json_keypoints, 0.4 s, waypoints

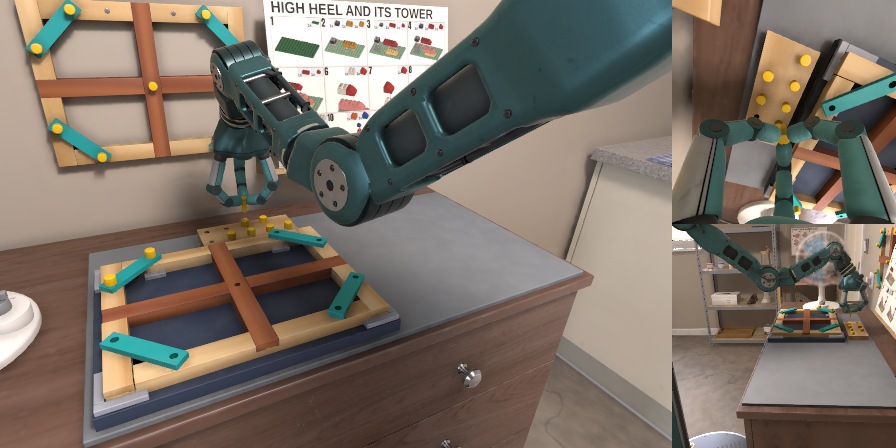R 640 -141 89, 1 0 -100, -82 57 -1, 9, tips 0 -13 135, 11 6 136, -11 7 135. Base. Camera 102 296 386, 55 -71 -44, -78 -62 3
{"arm": {"points": [639.4, -141.2, 209.3, 652.5, -149.8, 89.4, 628.2, -133.1, 89.2], "thumb": [0.0, -13.2, 135.1], "index": [10.9, 6.3, 135.8], "middle": [-11.5, 6.6, 135.4]}, "base": [0.0, 0.0, 0.000]}

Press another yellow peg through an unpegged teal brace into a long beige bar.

{"arm": {"points": [576.2, -151.1, 199.4, 587.2, -158.9, 79.4, 565.0, -143.6, 79.4], "thumb": [0.0, 4.9, 119.8], "index": [-13.8, -7.5, 109.4], "middle": [13.2, -7.2, 110.0]}}
